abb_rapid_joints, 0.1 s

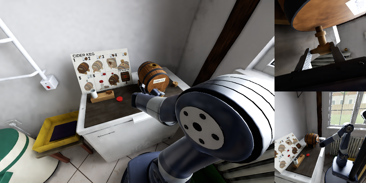R joints -17 8 118 -73 64 40, 427 -85 66, 46 -75 -47, 7 -50 87, 49. Torso joints 322. Base. Head -10 42. Camera 23 140 504, 73 -12 -67, -17 -99 0
MoveAbsJ [-17.5,8.2,117.6,-73.3,63.5,40.0], vmax, fine, tool0;
g_MoveTo 49.3;
Set_torso [321.8];
Set_base [0.0,0.0,0.0];
Set_head [-9.5,41.9];

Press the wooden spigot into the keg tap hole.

MoveAbsJ [-17.2,9.0,116.7,-73.7,63.3,40.1], vmax, fine, tool0;
g_MoveTo 39.3;
Set_base [-0.1,0.0,0.0];
Set_head [-9.5,41.8];
